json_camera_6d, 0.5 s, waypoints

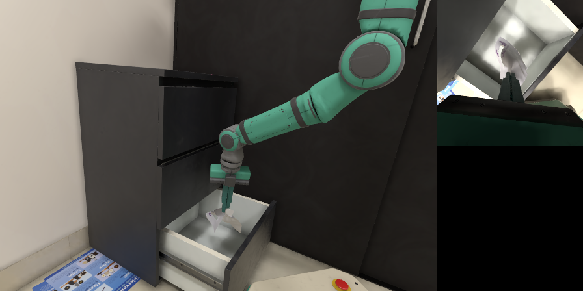R 25 224 833, -8 90 42, 100 7 4, 2. Camera 746, 9 -96 -27
{"arm": {"position": [0.025, 0.224, 0.833], "rotation": [-0.008, -0.424, 0.906, 0.996, 0.072, 0.043], "gripper": 0.002}}

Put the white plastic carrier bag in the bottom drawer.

{"arm": {"position": [0.018, 0.307, 0.857], "rotation": [-0.003, -0.375, 0.927, 0.996, 0.080, 0.035], "gripper": 0.000}}
